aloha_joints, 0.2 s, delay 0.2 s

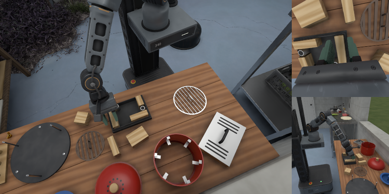R joints 54 50 87 -137 -32 -84, 456 -423 841, 47 -3 -88, -7 -100 -1, 34. Torso joints 491. Base. Camera 742 -362 1434, -46 17 -87, 44 90 -6
[0.934, 0.877, 1.511, -2.397, -0.555, -1.463, 0.36, 0.491, 0.000, 0.000, 0.000]

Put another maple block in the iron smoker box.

[0.890, 1.082, 1.151, -2.381, -0.671, -1.422, 0.50, 0.491, 0.000, 0.000, 0.000]
